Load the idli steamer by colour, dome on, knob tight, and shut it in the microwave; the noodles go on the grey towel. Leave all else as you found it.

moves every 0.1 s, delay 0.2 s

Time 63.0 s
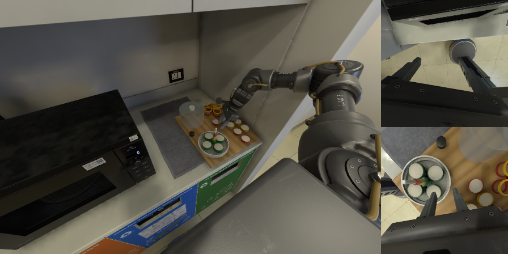C546 R543638395465594507502494600038e607550348 L391570251500600500598500521110e368495193 E468546

R500500538502518505500
R499499538502518505500e490502507
R500500538502518505500e488501507
R500499539502518505500
R501499539502519505500
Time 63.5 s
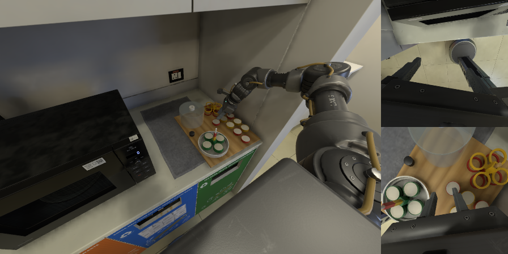C546 R543638413462590519531493595038e602552352 L391570251500600500598500521110e368495193 E468546

R500499539502519505500
R501500538502518505500
R501499539502518505500
R501499539502518505500
R501502535502518504500
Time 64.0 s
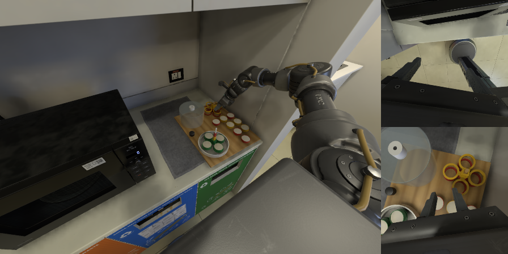C546 R544638435463586536563495577038e593555356 L391570251500600500598500521110e368495193 E468546

R501507531502519504500
R501512522502517504500
R501515514502515504500
R501514507502511503500
R501510503501507502500
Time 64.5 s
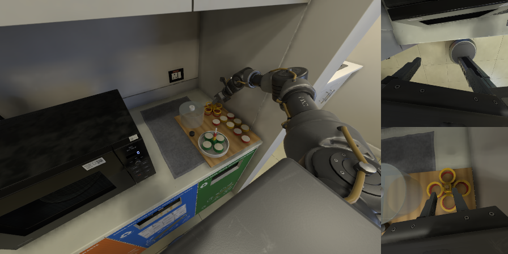C546 R544641448468582547582499557038e584562359 L391570251500600500598500521110e368495193 E468546

R501505500
hold
hold
R500500500
hold
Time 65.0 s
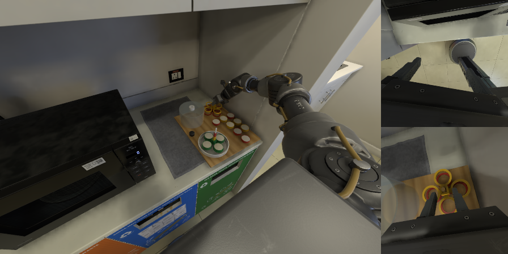C546 R544645449471581551587500550038e584564359 L391570251500600500598500521110e368495193 E468546

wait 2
R499502500
R499505502
R497509504
R496512506
R495514507
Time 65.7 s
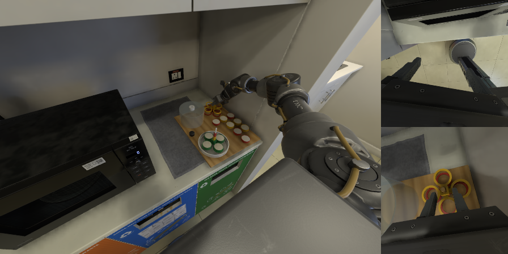C546 R543647450470581551587500550038e582566360 L391570251500600500598500521110e368495193 E468546

R496514507
R497510506
R498506504501500500500
R499502502
hold
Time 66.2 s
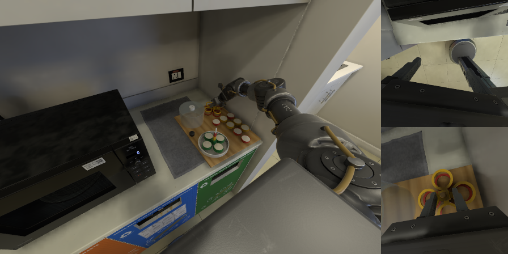C546 R542652453470581551587500550038e574571361 L391570251500600500598500521110e368495193 E468546

hold
R500500500500500500462
hold
hold
hold
hold
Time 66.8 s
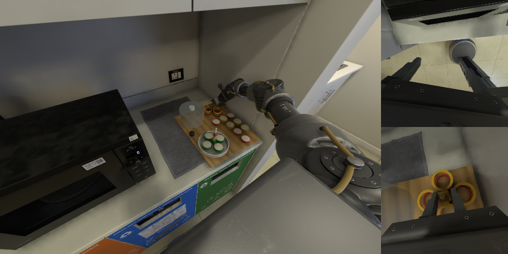C546 R542653453470581551587500550022e574571361 L391570251500600500598500521110e368495193 E468546

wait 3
R501496500
R501491500
R501481500
R501472500
R500463499
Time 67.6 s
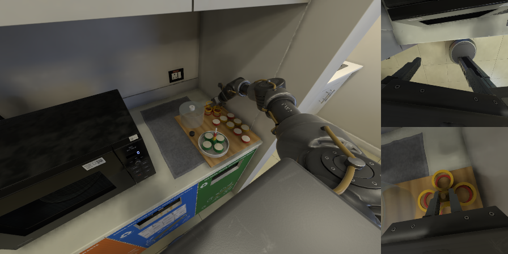C546 R542648453470581551587500550022e576569361 L391570251500600500598500521110e368495193 E468546

R500457496
R499459487
R497464475
R495473461
R494480451
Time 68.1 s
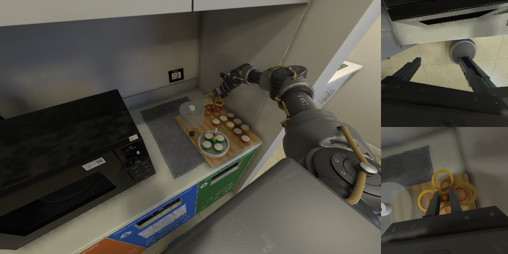C546 R541629447471581552587499550022e587556358 L391570251500600500598500521110e368495193 E468546

R494485444e538489481
R493488442e533490481
R492491441
R492495442499500500500
R492497442
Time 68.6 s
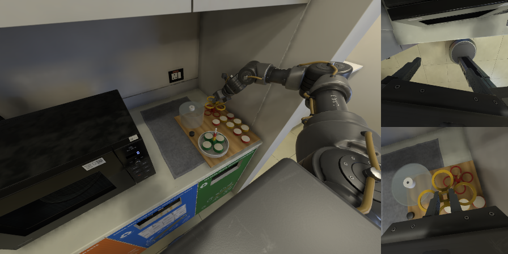C546 R538622418471580552587499550022e606551349 L391570251500600500598500521110e368495193 E468546

R493501441
R493503440
R493503441
R493502445
R493502450
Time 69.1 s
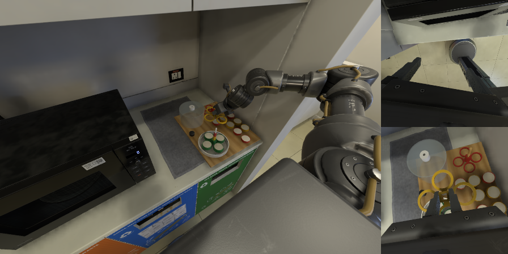C546 R535622392471580552587499550022e614551343 L391570251500600500598500521110e368495193 E468546

R495502463
R497502476
R498502489
hold
hold
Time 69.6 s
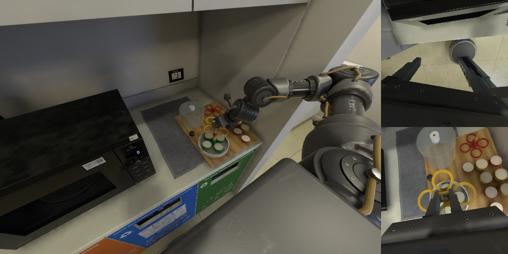C546 R533622375471581551587500550022e614552343 L391570251500600500598500521110e368495193 E468546

hold
hold
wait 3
R501502500
R501506499
R501511499500501500500
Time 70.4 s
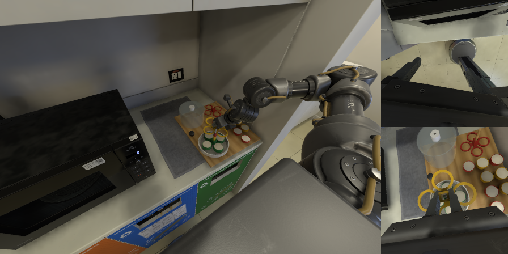C546 R533623375471581551587500550022e613552343 L391570251500600500598500521110e368495193 E468546

R500515500
R500519500e499504501
R500519500
R500517500
R500518499
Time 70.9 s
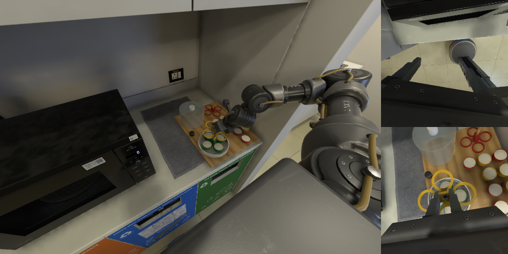C546 R533631375471581551587500549022e613554344 L391570251500600500598500521110e368495193 E468546

R500520499
R500523500
R500525500
R500523500
R500518500
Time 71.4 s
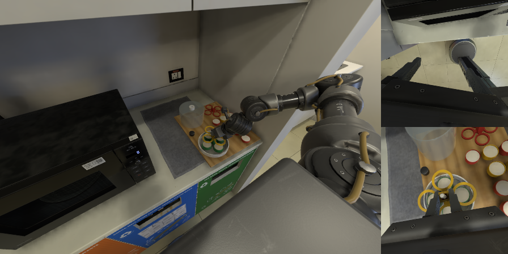C546 R533641375471581551587500549022e612559344 L391570251500600500598500521110e368495193 E468546

R500512499
R500506499500500500516
hold
hold
hold
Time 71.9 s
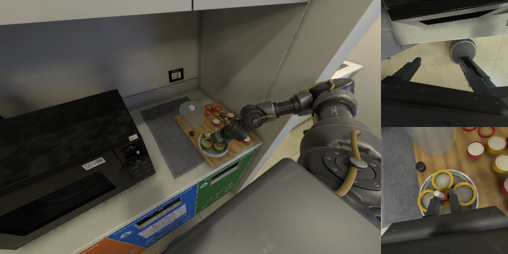C546 R533647375471581551587500549022e612562344 L391570251500600500598500521110e368495193 E468546

hold
hold
hold
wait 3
R501497499
R503492496500500500525
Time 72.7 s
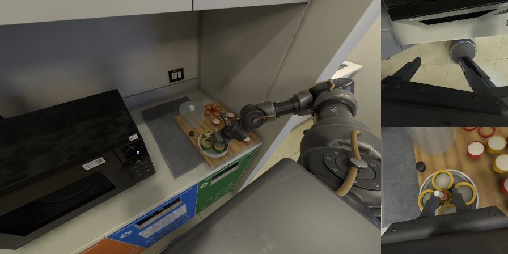C546 R533647375471581551587500549038e612562344 L391570251500600500598500521110e368495193 E468546

R509485491500502500500
R515480487500505500500
R523477488500509500500
R529478492500512500500
R532484504500515500500
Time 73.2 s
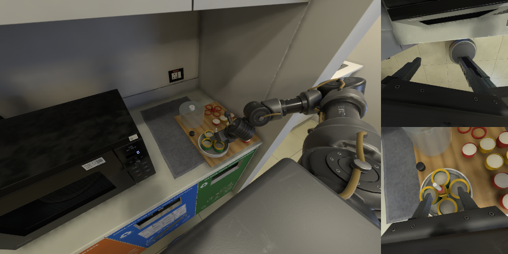C546 R540638370476581554591500541063e616558341 L391570251500600500598500521110e368495193 E468546

R532492517500516500500
R532501532500517500500
R530509541500517499500
R530515545500518499500e495500506
R529517545500518500500e492500508
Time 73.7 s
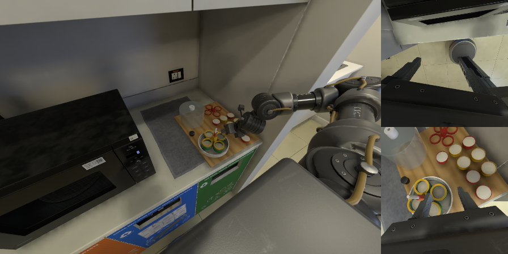C546 R555636381490581558599500517063e621556337 L391570251500600500598500521110e368495193 E468546

R529517544500517500500e489500509
R529517544500517500500e488502512
R529516543500517500500e486504513
R529516542500517500500
R526515539501516500500
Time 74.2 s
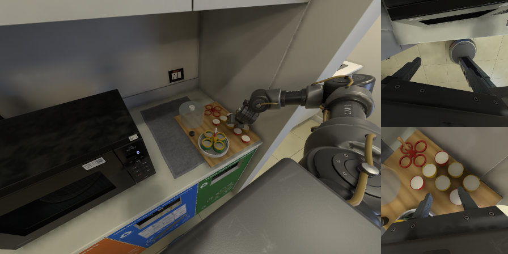C546 R571646405510581557599500483063e615557342 L391570251500600500598500521110e368495193 E468546

R522513534501513500500
R516510524500510499500
R510506515500506499500
R504502507500503500500
R502500502
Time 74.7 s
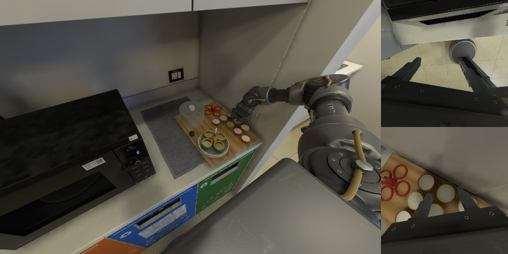C546 R580652419520581555594499466063e607560347 L391570251500600500598500521110e368495193 E468546

hold
hold
hold
hold
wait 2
R500503500
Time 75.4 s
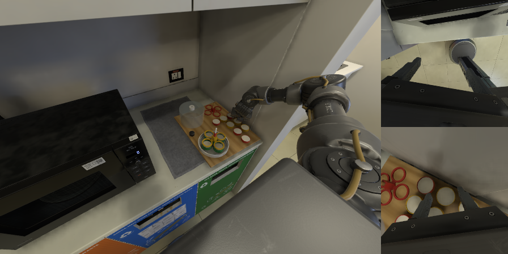C546 R580652419520581555594500465063e607560348 L391570251500600500598500521110e368495193 E468546

R500507500
R499511500
R499514500
R500513499
R500509499
hold
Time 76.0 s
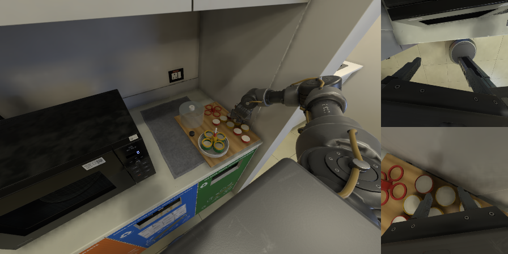C546 R580656419520581555594500465063e605563349 L391570251500600500598500521110e368495193 E468546

R500501500
hold
R500500500501500500485
hold
hold
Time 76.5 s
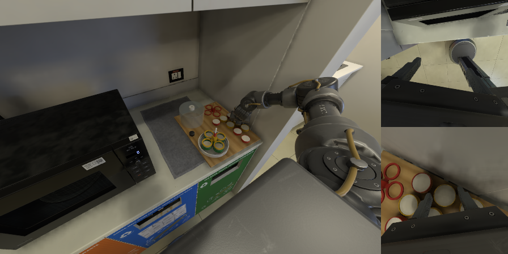C546 R580658419520581555594500465057e605563349 L391570251500600500598500521110e368495193 E468546

hold
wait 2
R500495500
R500490500500499500500
R498483499500497500500
R496479496500495500500
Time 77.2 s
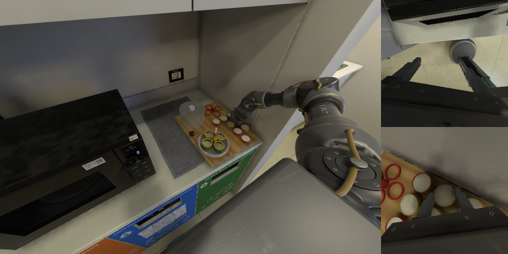C546 R580656419520581556594500466051e606562348 L391570251500600500598500521110e368495193 E468546

R493478494500490500500
R490481491500486500500
R488485489500483500500
R487488488500481500500
R486489488500480500500
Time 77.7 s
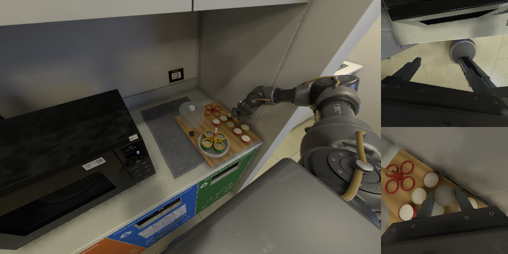C546 R576647415510581558599500484051e614558343 L391570251500600500598500521110e368495193 E468546

R486490487500479500500
R485492486500480500500
R485494485500480501500
R484497485500480501500
R485499484500480500500
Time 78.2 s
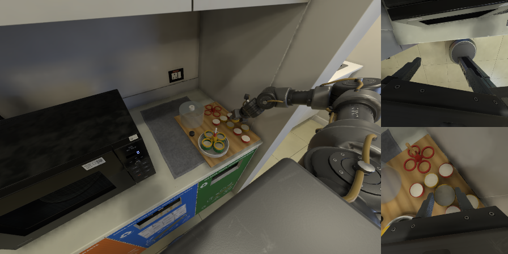C546 R569642409489581558598500520051e622557335 L391570251500600500598500521110e368495193 E468546

R484499484500480500500
R484499483500480500500
R484500483499480500500
R485500482499479500500
R485500483500479500500
